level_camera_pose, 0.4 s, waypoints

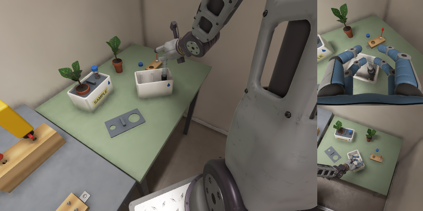R 25 337 605, -39 58 71, 88 0 48, 36, tips 18 -26 147, 18 26 147, -18 17 148, -18 -17 148. Base. Camera 539, 0 75 66, 100 0 0
R506584401461558571588500548036t500500500i500500500m500500500r500500500 B500500500

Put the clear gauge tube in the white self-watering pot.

R506598401461558572588500548036m500493498r500507498
